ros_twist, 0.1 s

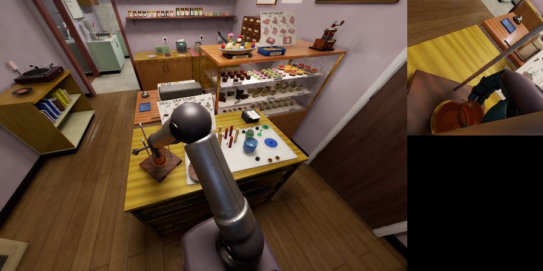R 599 245 118, 2 -2 -100, 97 26 1, 37, tips 16 20 124, 24 71 125, 7 73 125, -10 43 56, -22 42 51. Base. Camera 21 131 773, 68 -22 -70, -30 -95 0

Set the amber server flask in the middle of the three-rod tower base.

twist: {linear: {x: 0.000, y: 0.000, z: 0.000}, angular: {x: 0.00, y: 0.00, z: 0.00}}
gripper: {position: 0.039}
thumb: {thumb_x: 0.000, thumb_y: -0.048, thumb_z: 0.005}
index: {index_x: 0.001, index_y: 0.035, index_z: 0.004}
middle: {middle_x: 0.001, middle_y: 0.030, middle_z: 0.004}
ring: {ring_x: 0.003, ring_y: -0.009, ring_z: 0.004}
little: {little_x: 0.000, little_y: 0.000, little_z: 0.000}
cmd_vel: {linear: {x: 0.000, y: 0.000}, angular: {z: 0.00}}
